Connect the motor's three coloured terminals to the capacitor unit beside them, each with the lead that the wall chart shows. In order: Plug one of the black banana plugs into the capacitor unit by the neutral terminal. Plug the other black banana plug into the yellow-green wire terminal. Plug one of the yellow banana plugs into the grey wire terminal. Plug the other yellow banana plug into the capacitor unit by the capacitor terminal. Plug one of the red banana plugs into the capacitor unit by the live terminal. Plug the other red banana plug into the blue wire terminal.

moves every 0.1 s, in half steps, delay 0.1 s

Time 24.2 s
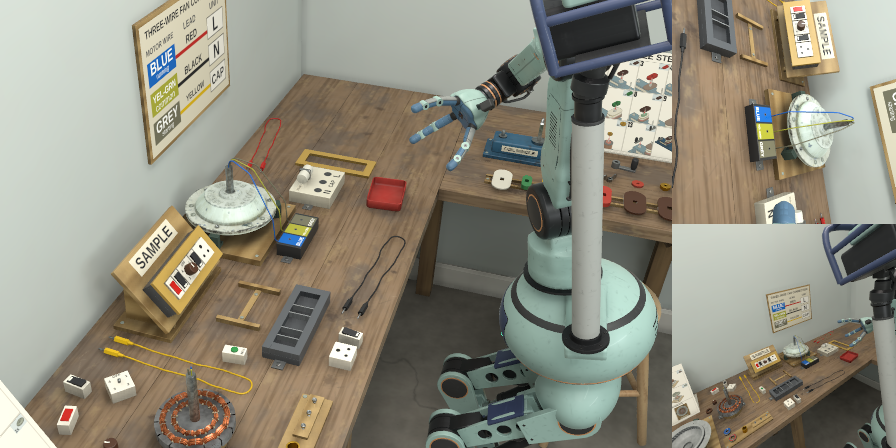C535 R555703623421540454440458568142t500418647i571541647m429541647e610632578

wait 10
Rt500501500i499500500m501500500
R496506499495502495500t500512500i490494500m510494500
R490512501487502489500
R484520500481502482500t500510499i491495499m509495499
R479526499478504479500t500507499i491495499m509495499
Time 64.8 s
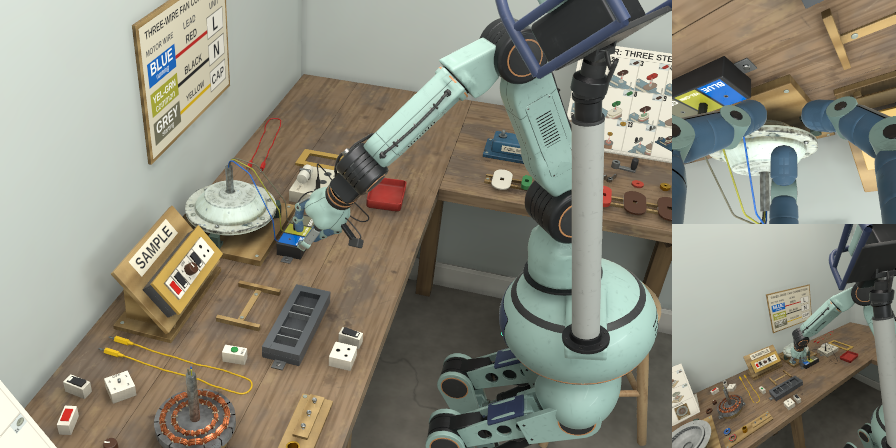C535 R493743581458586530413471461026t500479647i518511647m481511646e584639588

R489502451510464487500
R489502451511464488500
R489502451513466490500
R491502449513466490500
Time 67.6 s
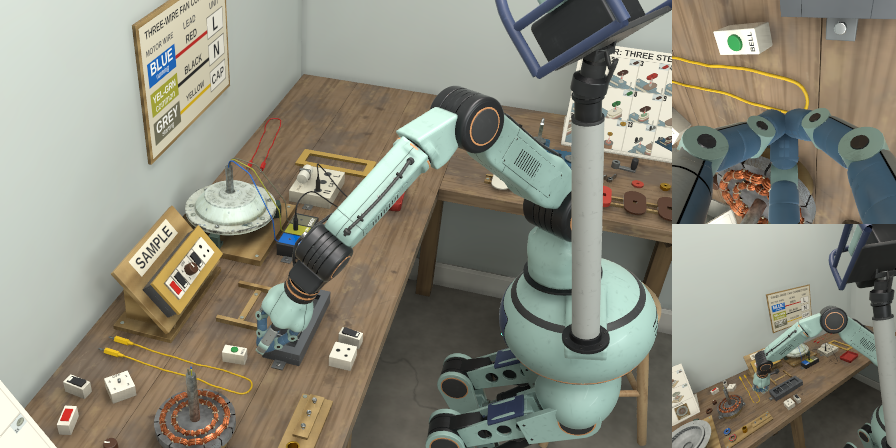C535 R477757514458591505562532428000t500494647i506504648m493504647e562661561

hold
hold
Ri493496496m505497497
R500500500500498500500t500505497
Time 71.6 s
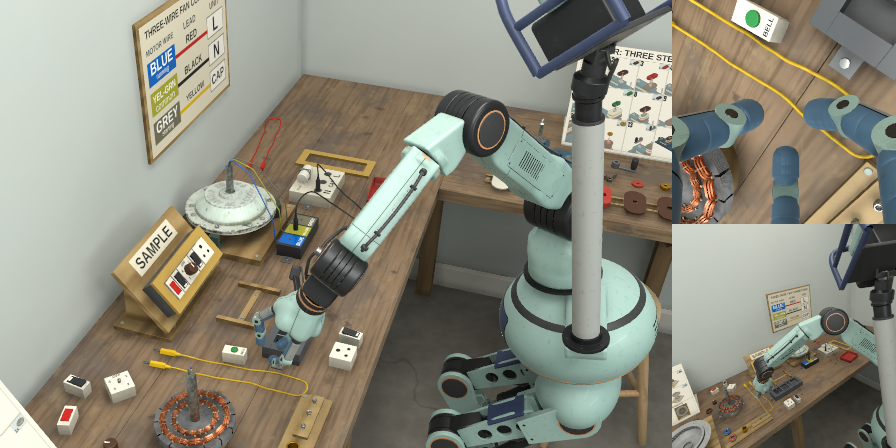C535 R476757515452586515583551475030t500477646i520511647m481512646e563662558

R416516530505502518500i499499500
R417516528506502517500
R420516526506502517500t500501501
R426514526503502517500i499500500m501499500
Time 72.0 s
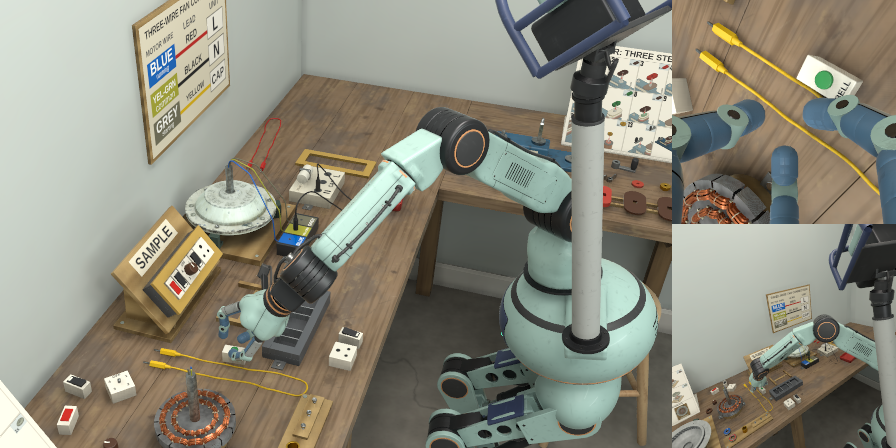C535 R458761521442579519576561476028t500478646i519511647m481511647e555671557

R440510520503500514500i499500500
R459506514503500511500
R479504507
hold
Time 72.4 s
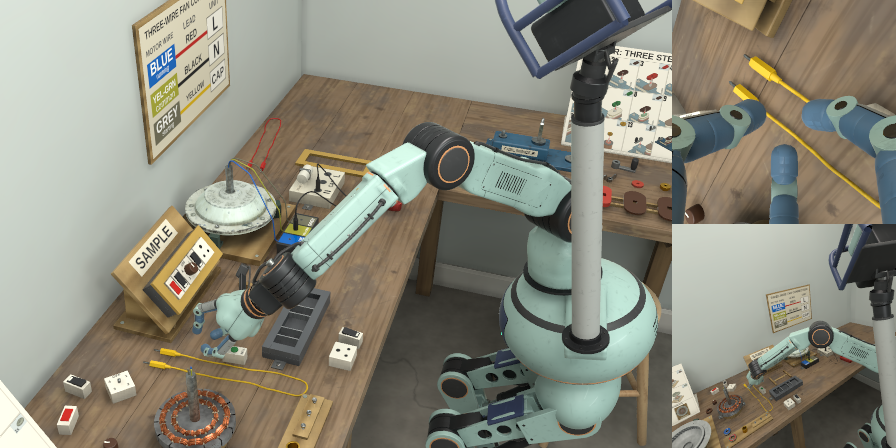C535 R448762525437575521571567477026t500479647i518511647m482511646e551677557

hold
hold
R483512503501500504500
R465522508503500508500
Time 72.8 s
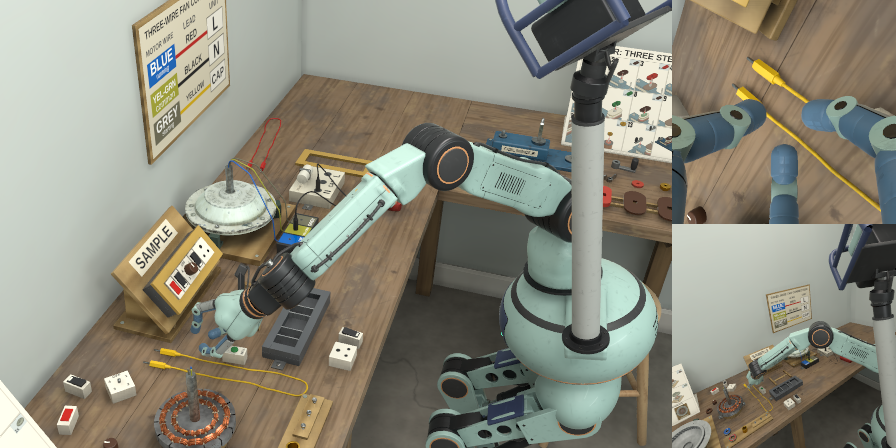C535 R447763525436574521570568477026t500479647i518511647m482511646e550678557

R451530511504502513500
R446532512505502515500
R449534512505502515500
R454536511504500513500
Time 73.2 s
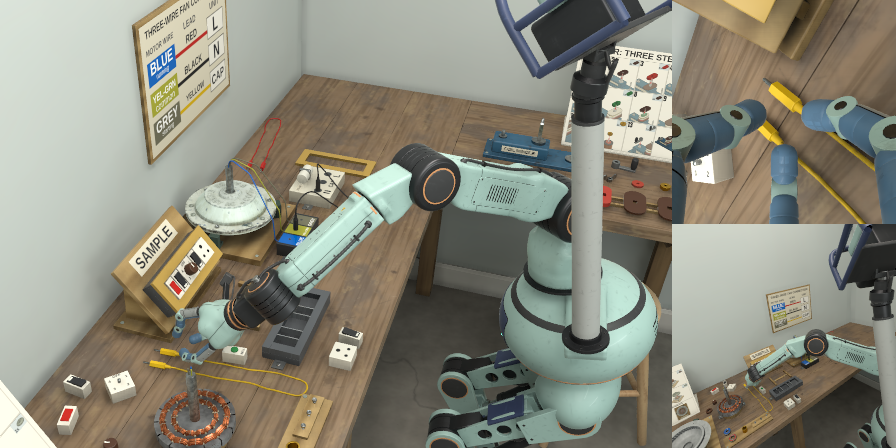C535 R435770528429566524563575478026t500479647i518511647m482511646e545690555

R469534506503500508500
R486532503
R493528502500500503500
R496526501
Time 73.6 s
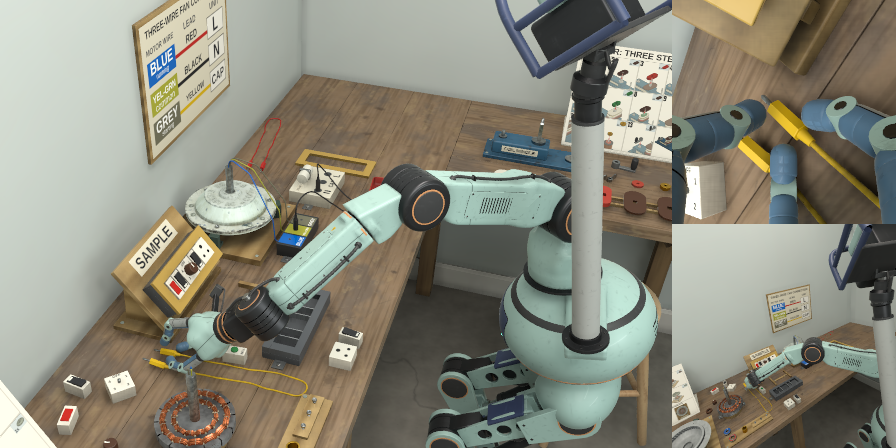C535 R431775528427563525560578479024t500479647i518508646m483508646e543698554

Rt500506500i496500501m503500501
R496520501i496502501
Rt500506500i496503502m503503502
Rt500506499i495503501m504503501
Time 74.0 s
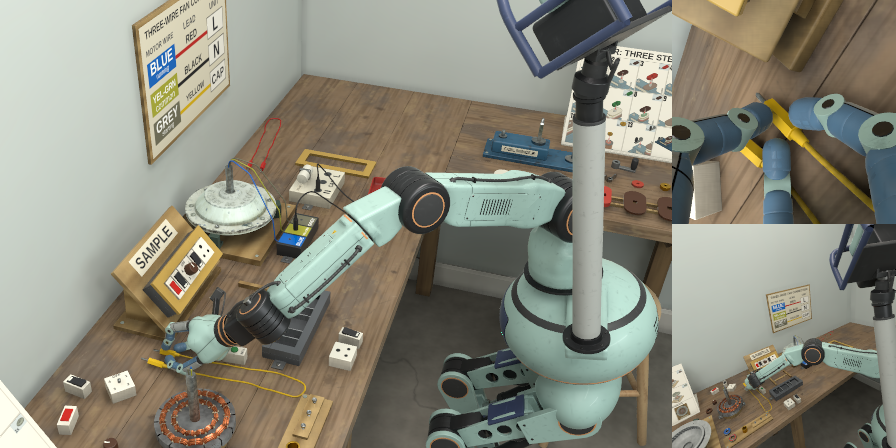C535 R431777528426563525559578479014t500485647i515502645m485502645e542699554

Rt500506499i495503501m504504501
Rt500505500i495503501m505503501
Rt500499500i499505501m501506501
Rt500506497i491501497m508501497
Rm509501497
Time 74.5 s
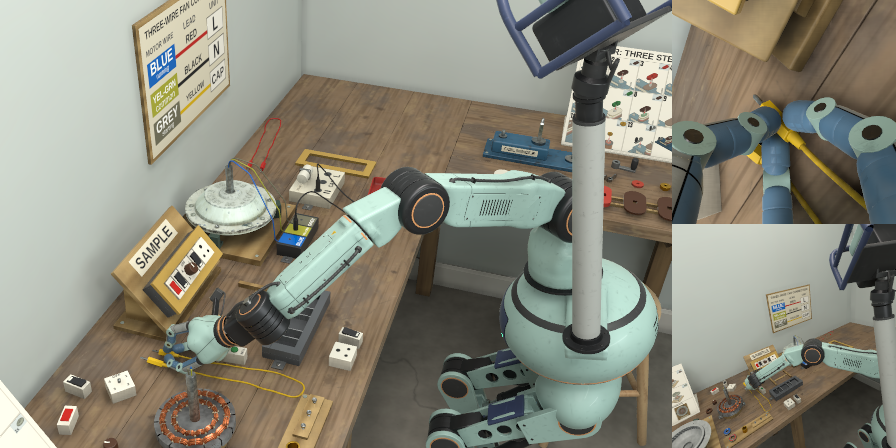C535 R431777528426563525559578479008t500489646i512501645m487501645e542699554

R499512504
hold
hold
R499498504
R500482503
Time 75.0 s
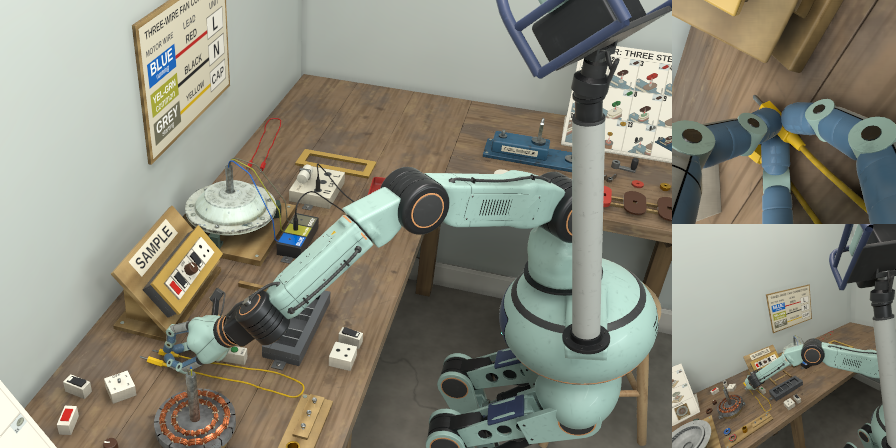C535 R431776528426563525559578479005t500491646i511502645m488501645e542698554

R504464501t500505498
R511450497i492498497m508499497
R514450497t500504498i491497496m509498496
R513458496t500505498i490496495m510497495
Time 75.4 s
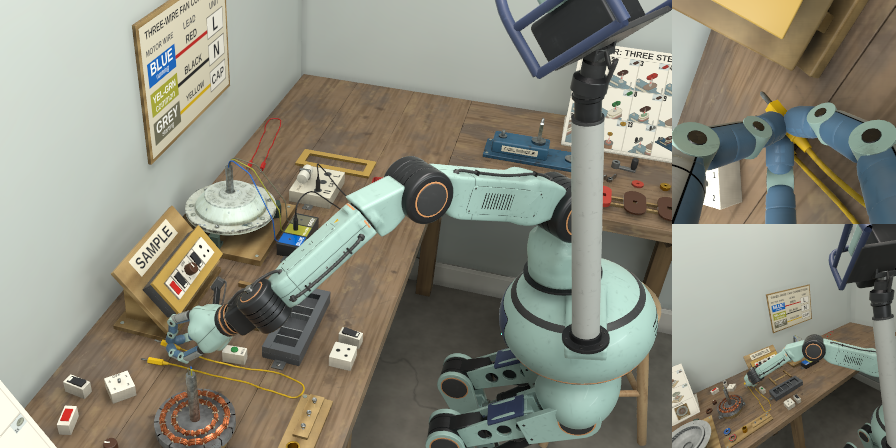C535 R433767528426563525559578479002t500493645i509503646m490503646e545691555

R508476497t500505497i489496494m511497494
Rt500506497i488495494m512496494
Ri487495493m513496493
Rt500501500i494499498m506500498
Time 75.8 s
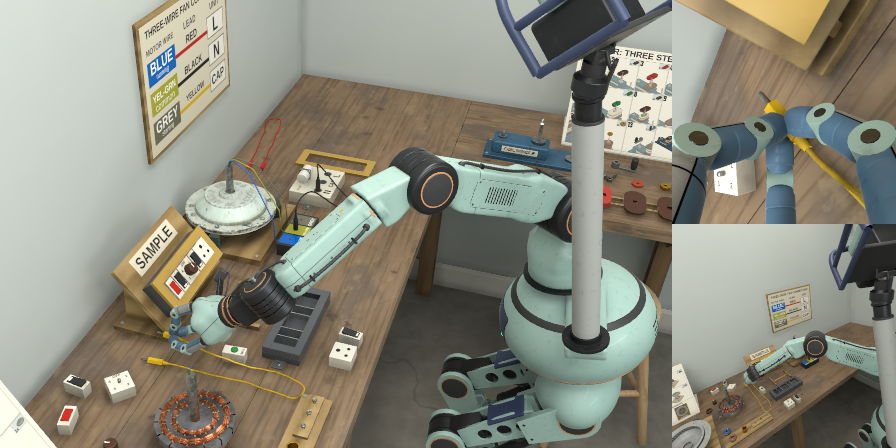C535 R434764528427563525560578479001t500495644i509503646m490503645e546689555

Rt500498501i497500499m503501499
R500494500499500501500
R501472501493504502500
R504446501487508502500t500501499i495499498m505500498
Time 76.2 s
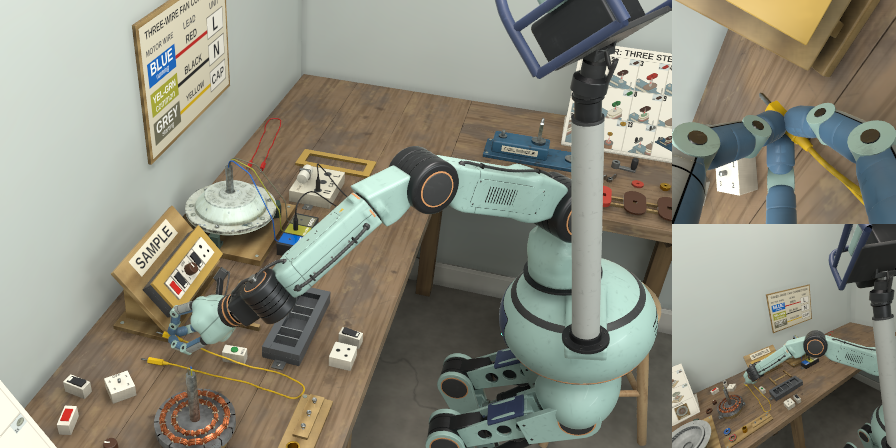C535 R434762528427563525559578477003t500492646i509504646m489504646e546687556

R507420501480512503500t500511493i483492489m518492489
R507402501476514505500t500514491i480490486m520490486
R509396503475514503500t500509495i484493490m516493490
R509394503475516503500t500511494i480491487m520492487
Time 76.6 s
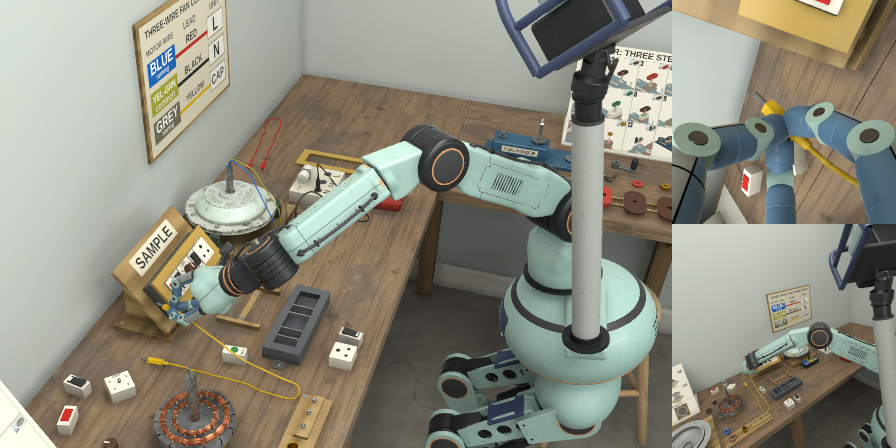C535 R435742528427565521554574459000t500495643i509502645m490502645e551675559

R509392503475516503500t500513492i477490484m523490484
R507390501473516502500t500514491i476489483
R507392501473516502500t500514491i475489482m524489483
R507390504473518502500t500515490i475488481m525489481
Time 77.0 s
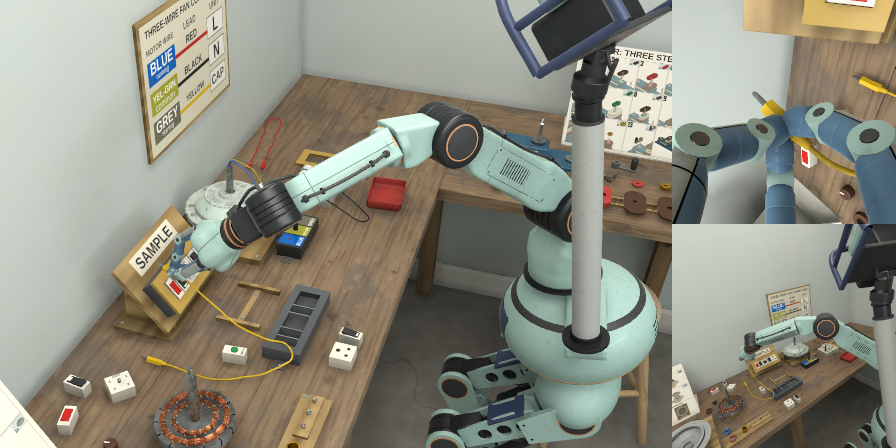C535 R437718528428567516546564439000t500496643i509502645m490502645e556667563

R510394510473518502500i474488480m526488481
R513400515472518503500t500516489i473487479m527488479
R517414525470520502500t500517489i472487478m528487479
R522428535469522501500t500517488i471486477m528487477
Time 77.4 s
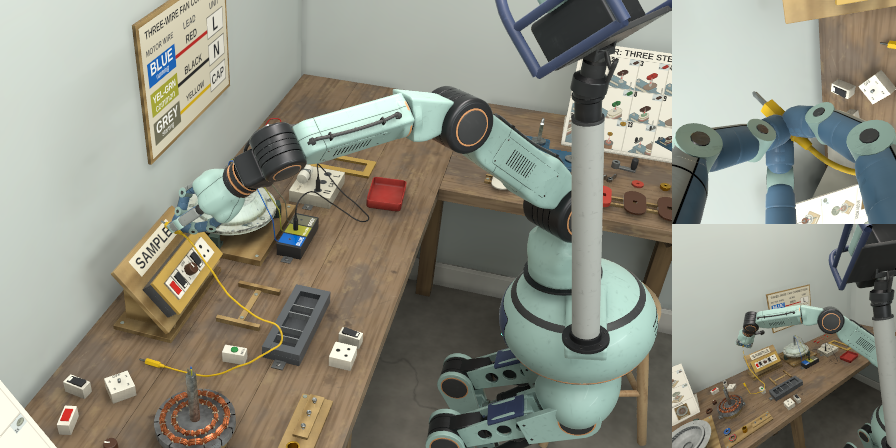C535 R440696532429569512535549420000t500497643i509502645m490502645e560661567

R525446546469522501500t500518488i471486476m529486477
R527462556469520501500t500518487i470485475m530486475
R530478564469520501500t500519486i469485473m531485474
R534492571470520499500
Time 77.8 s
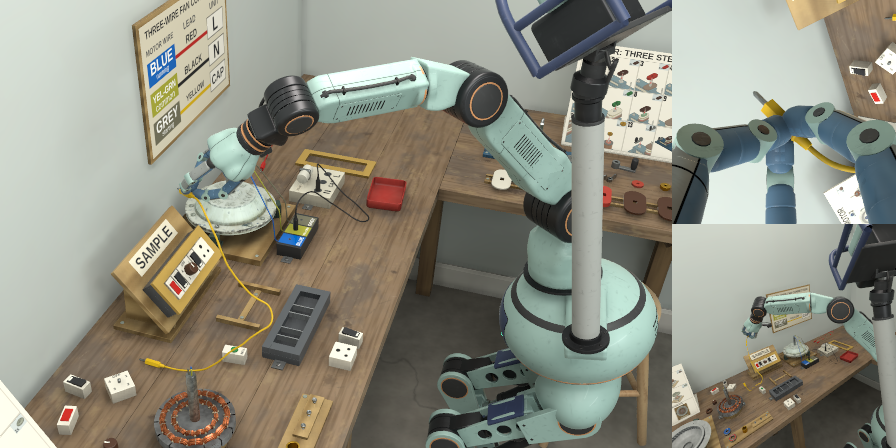C535 R446688543430571506521528406000t500497643i509502645m490502645e568651576

R537502580470522499500i469485474
R538510584470522499500
R540518586470520496500
R543524585470520496500
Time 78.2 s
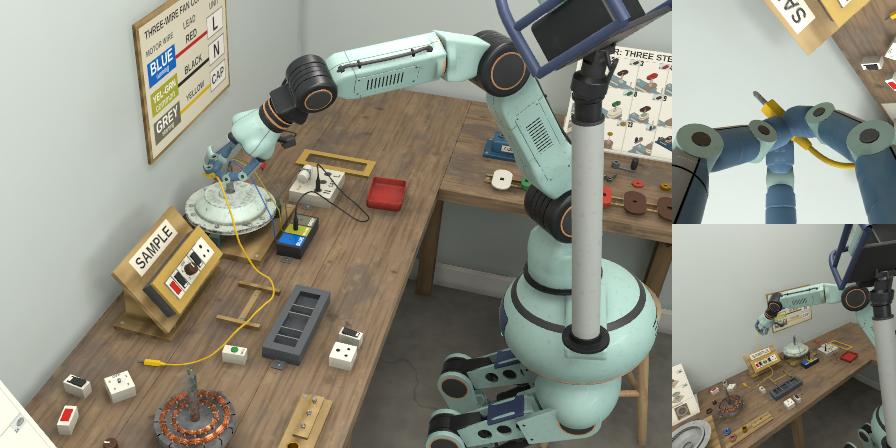C535 R454690562431573501505506400000t500497643i509503645m490502645e580642587

R543530583470522496500
R545536580470522496500
R547546578470522496500
R548554577470522494500
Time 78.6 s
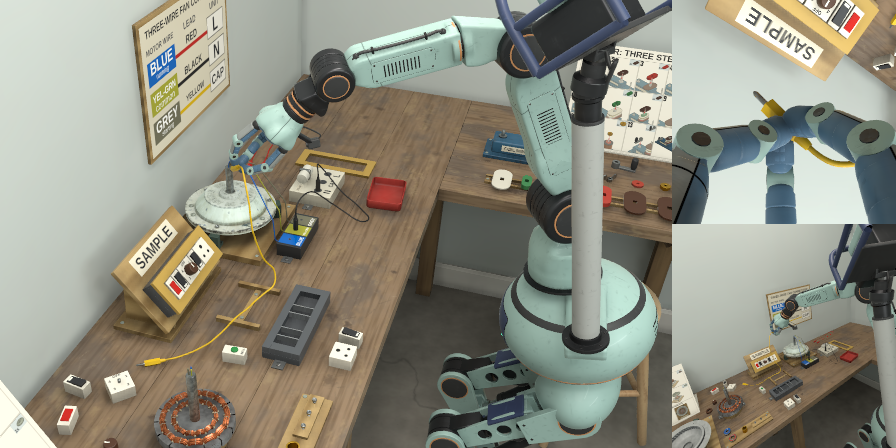C535 R464698580432573495488482402000t500497643i509503645m490502645e591636594

R550558573473520493500
R548564568474520495500
R549570567474520495500
R549572564473518493500t500518487
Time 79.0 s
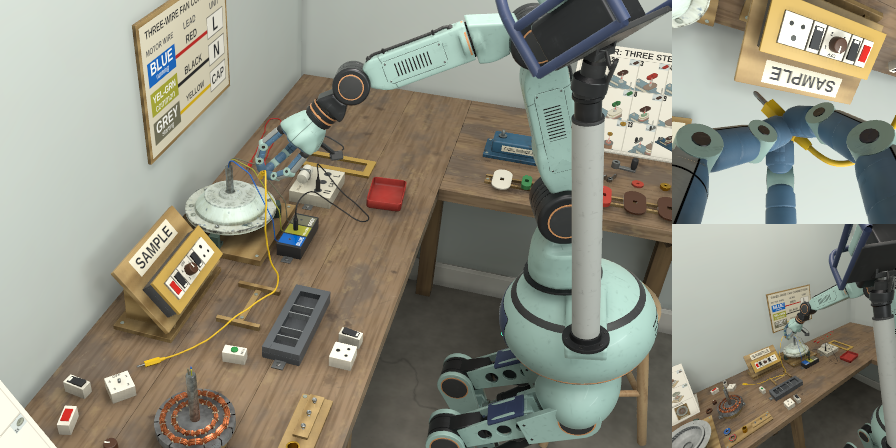C535 R474712595434574490473464411000t500497643i509503645m490502645e597634597

R549574561473518493500
R548574563474520495500
R546572561476520493500
R548572560476518493500
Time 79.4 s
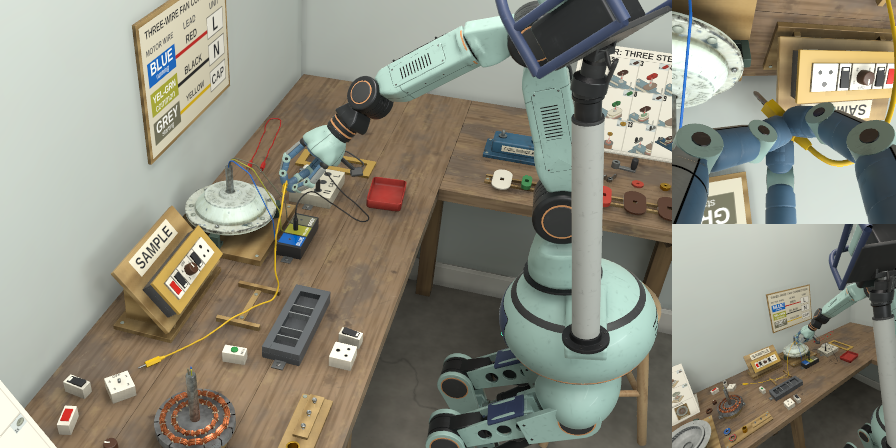C535 R485728609436575485459449425000t500497643i509503645m490502645e596635599

R548574560476518493500
R547574564476520493500
R539570563476520491500
R528564560476520491500
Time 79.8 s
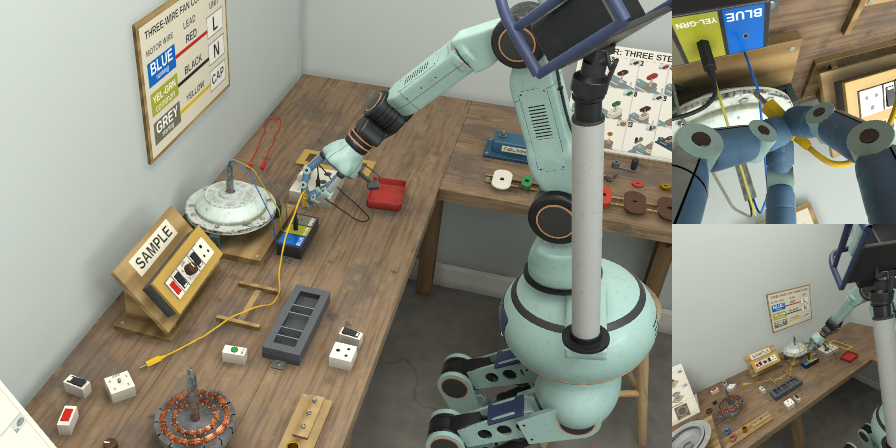C535 R495744623437575480446439442000t500497643i509503645m490502645e590638605

R510556559477520492500
R491544555477518492500
R480534550480516492500
R474528544481516493500
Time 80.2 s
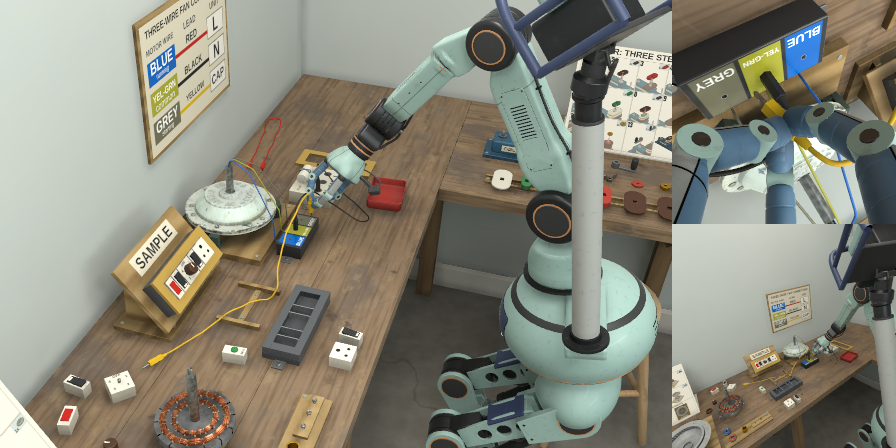C535 R494754635439575475435435461000t500497643i509503645m490502645e581644615

R477522536486512495500
R482516527489510495500
R492508514
hold
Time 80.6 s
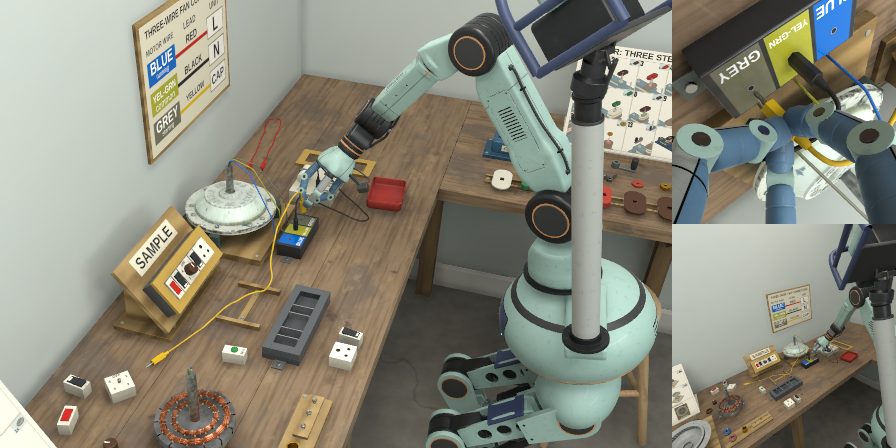C535 R490758641440575473430434471000t500497643i509503645m490502645e576649620

R500498500
hold
hold
R500500500499500501500
R499504501497500506500
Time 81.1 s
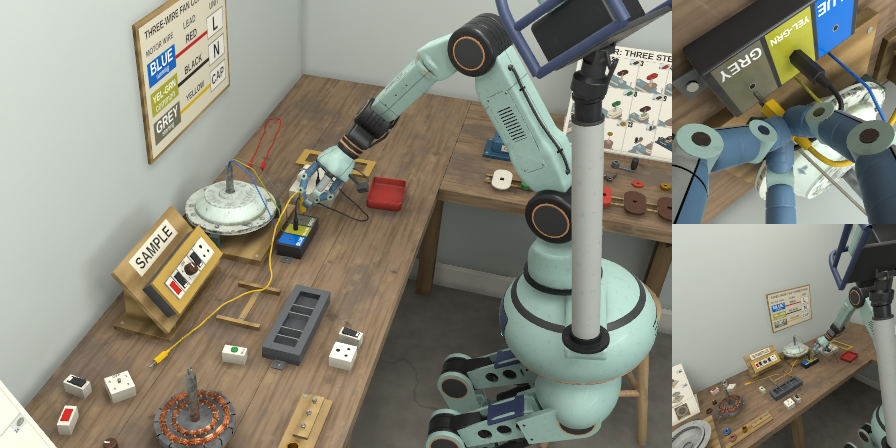C535 R490758640440575473431434471000t500497643i509503645m490502645e576649620

R497506503496500507500
R497508503495500509500
R497508500496500510500
R497508500496500510500
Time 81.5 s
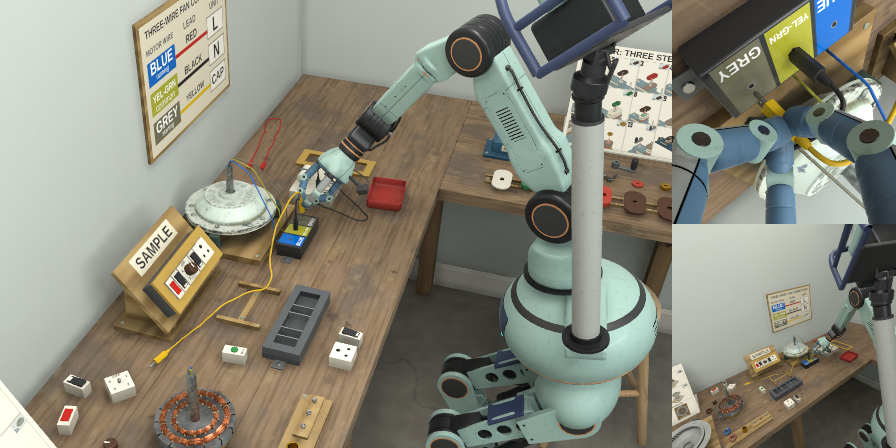C535 R490759641436571471434429474000t500497643i509503645m490502645e575651622

R499510501496500507500
R500512503
R499510501500500503500
R500512500
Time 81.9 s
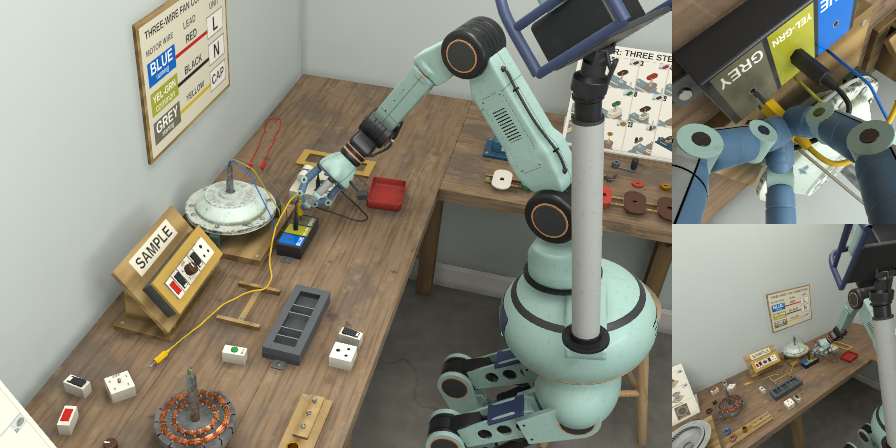C535 R489761641433567470437426475000t500497643i509503645m490502645e573652624

R500518500
R500520500
R501524501
R499524501
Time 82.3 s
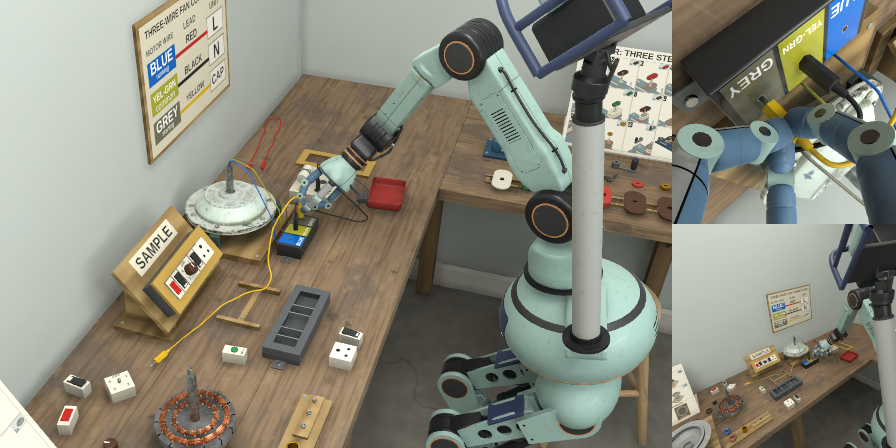C535 R490764641432567470438425475000t500499642i509504646m490504646e572654625

R497528500
R497524500
Rt500515489
R496512499
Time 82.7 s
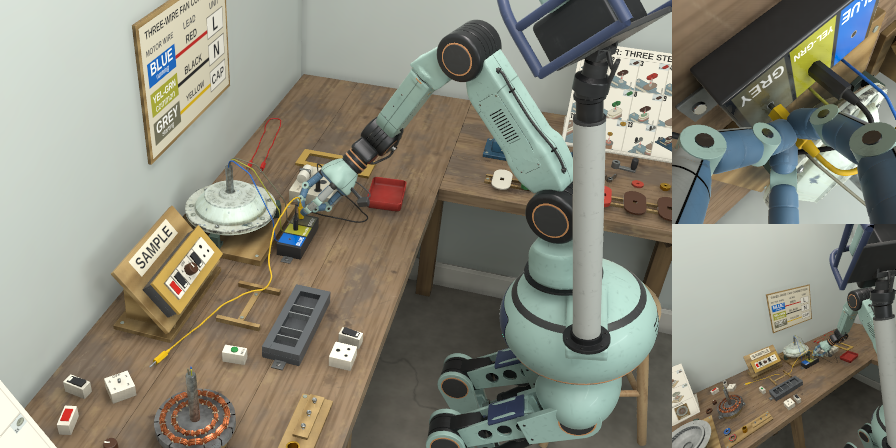C535 R490765641431566469439425475000t500500641i509506646m491505646e572655626

R496508499
R496506499i469482473
hold
hold
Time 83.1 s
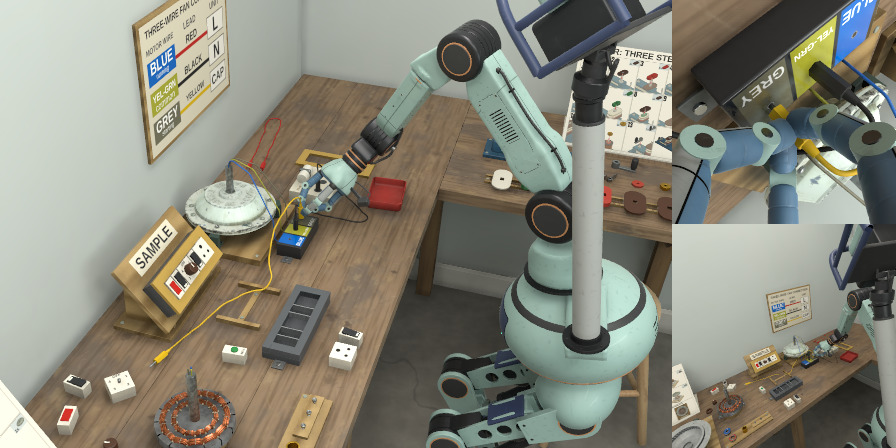C535 R490765641432567470438425475000t500500642i509505646m491504646e572654626

R496504499
R496500499i469483474
Rt500508494i477487483m522488483
Rt500493501i494498495m506498495
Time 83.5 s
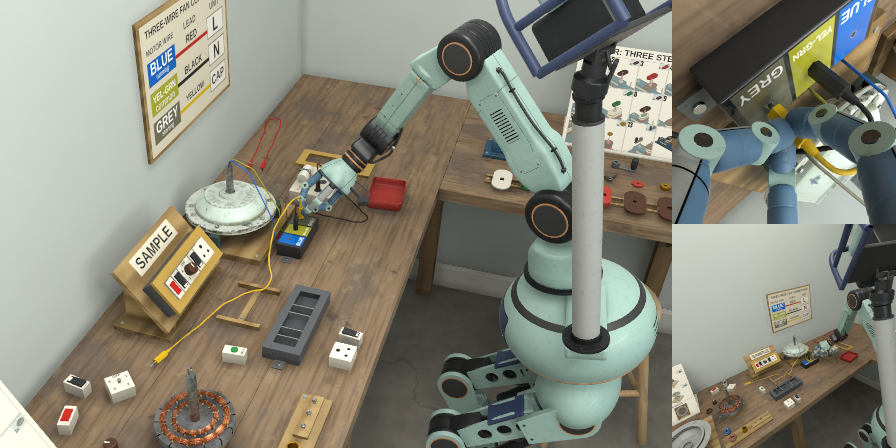C535 R490765641432567470438426475000t500499642i509504646m491503645e572654625

Rt500482504i507505500m493506500
Rt500482504i510508501m491508501
Ri511508503m490509503
Ri508507502m494505502
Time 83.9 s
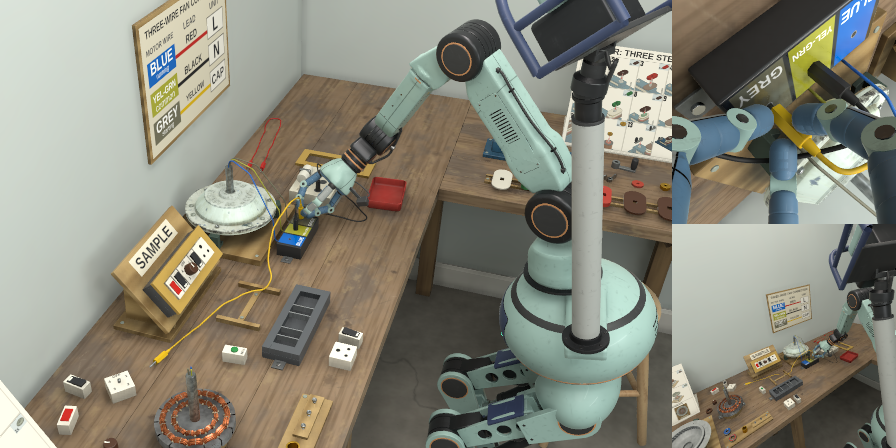C535 R489765641432567470438426475023t500480646i517510646m484510646e572654625

Ri502502501m498501501
Ri499499500
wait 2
R499500499503500491500t500498501
R496500499507500484500
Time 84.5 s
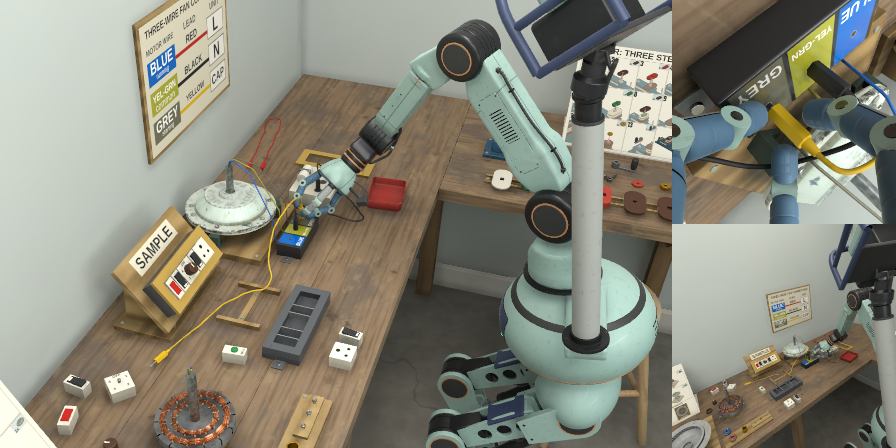C535 R489765641433568470437426475026t500480646i519511647m482511647e572654625

R496498499508500480500
R496498499511500477500t500498501
R496498499512500476500
R494498497512498476500t500499500
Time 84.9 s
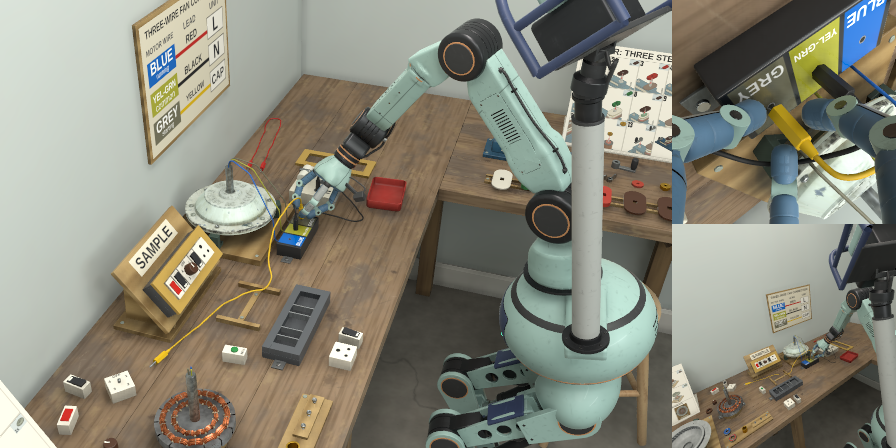C535 R489765641444579475427439470026t500479647i519510647m482511647e572652621

R494498497512498476500t500501500
R494498497511500477500
R494498500511500477500t500501500
R494498500512500476500
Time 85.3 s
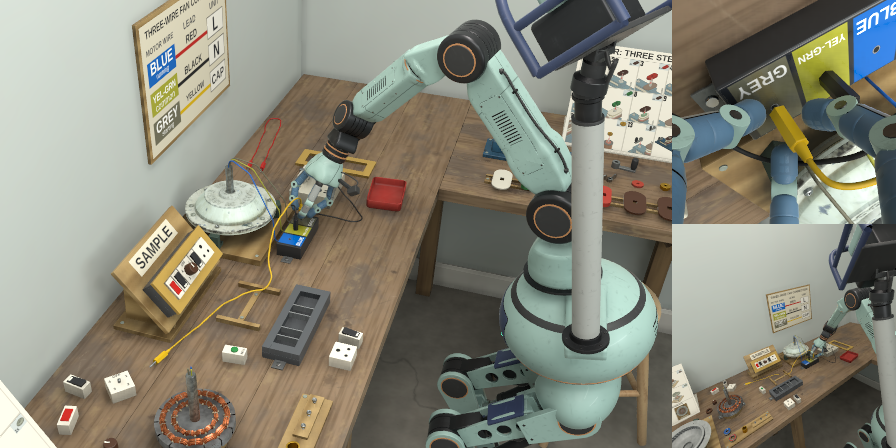C535 R488765640459589482418455465026t500479647i519510647m482511647e570652618

R494498497511500474500
R494498497511500474500
R496500499509500479500
R497500500508500486500
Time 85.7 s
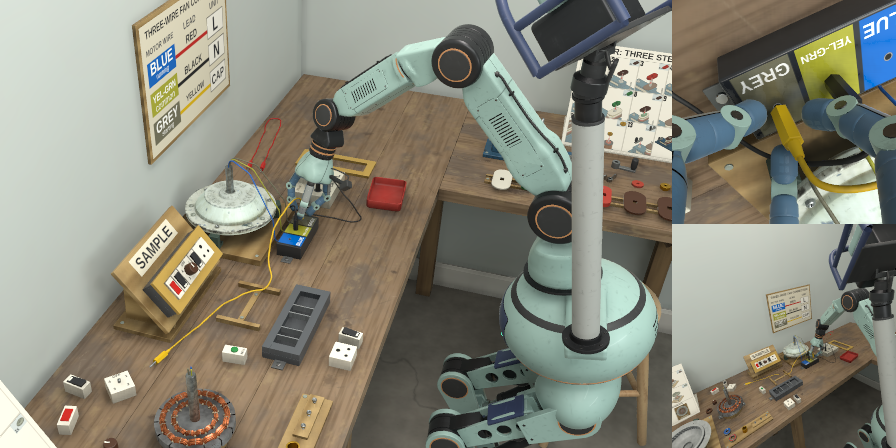C535 R487764640476596489412473461026t500479647i519510647m482511647e566655616

R497500500505500491500
hold
hold
Rt500506500i495498500m504497500
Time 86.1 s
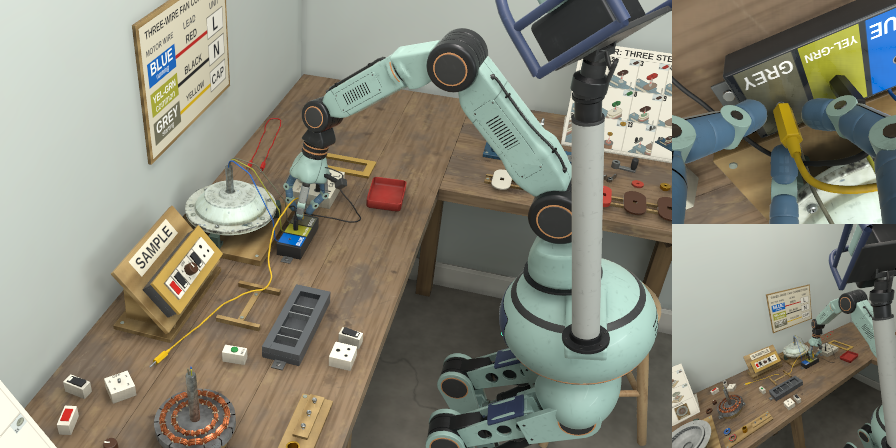C535 R487764640481598492410479461026t500479647i519510647m482511647e565656616

hold
Rt500506500i495497500m504497500
Rt500506500i495497500m505498500
Rt500506500i495497500m505498500
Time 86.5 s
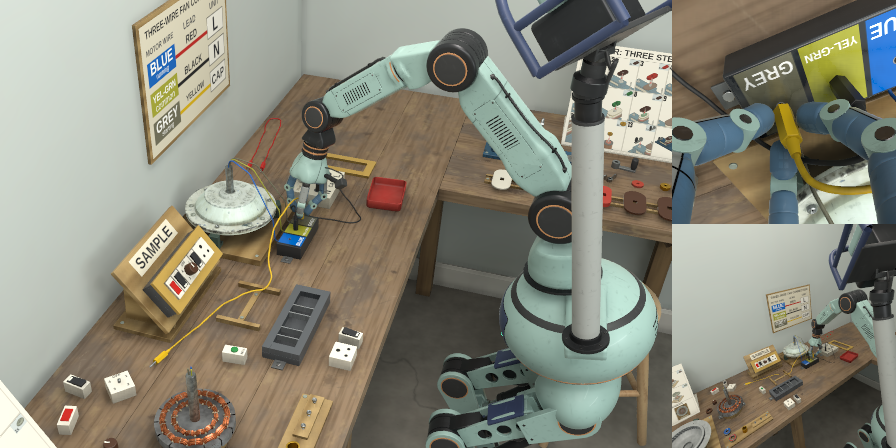C535 R487764640481598492410479461015t500486647i514508647m486508647e565656616

Rt500506500i499499500m505498500
Rt500500499i500500499m505497500
R500500500m505497500
Rm505497500
